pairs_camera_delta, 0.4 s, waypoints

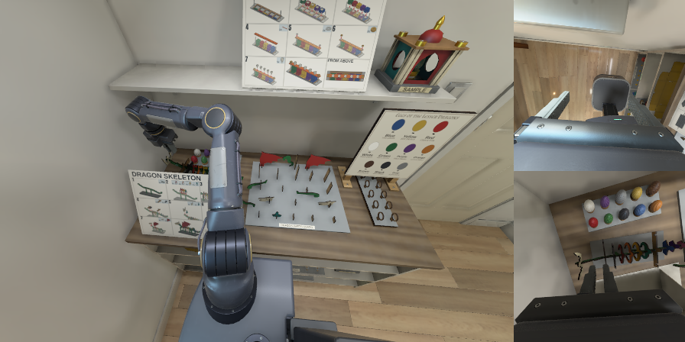R -383 -97 771, 3 49 87, 97 19 -14, 13. L -449 453 189, 0 65 76, 7 -76 65, 110. Base. Head -86 49. Camera 761, 0 -65 -76

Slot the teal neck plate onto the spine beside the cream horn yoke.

R: position x=+159 y=+36 z=-25 rotation rx=+2.4 ry=+13.0 rz=+14.7 grip=+3 | L: position x=+0 y=+0 z=+0 rotation rx=+0.0 ry=-0.1 rz=+0.1 | base forward=+0 left=+0 turn_left=+0.0 | head pan=+0.1 tilt=+0.0
